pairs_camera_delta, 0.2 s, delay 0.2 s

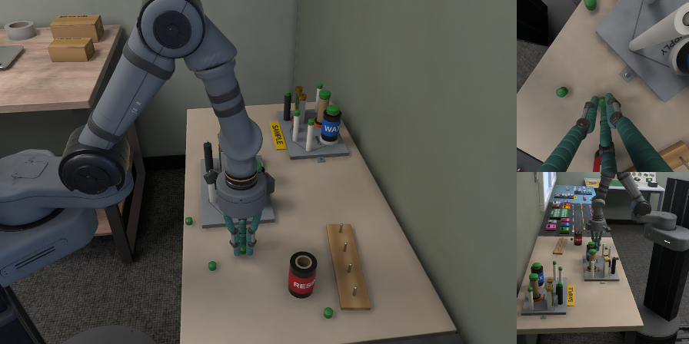R -34 171 914, 0 78 62, -4 -62 78, 17. Base. Camera 718, 0 -78 -62

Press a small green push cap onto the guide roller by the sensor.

position x=-1 y=-30 z=-22 grip=-8 | base forward=+0 left=+0 turn_left=+0.0
